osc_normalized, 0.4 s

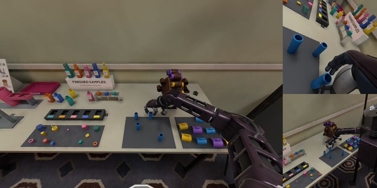R 526 -65 824, 0 0 -100, 51 86 0, 30, tips 12 18 104, 20 61 105, 6 61 105, -9 34 56, -18 33 50. Base. Head 0 42. Camera 135 -3 1337, 74 -1 -67, -1 -100 0

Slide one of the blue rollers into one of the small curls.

[0.000, 0.000, 0.000, 0.000, 0.000, 0.000, 0.57, 0.002, 0.038, -0.001, 0.000, -0.056, -0.004, 0.000, -0.048, 0.000, 0.000, 0.000, 0.000, 0.000, 0.000, 0.000, 0.000, 0.000, 0.000, 0.000, 0.000]
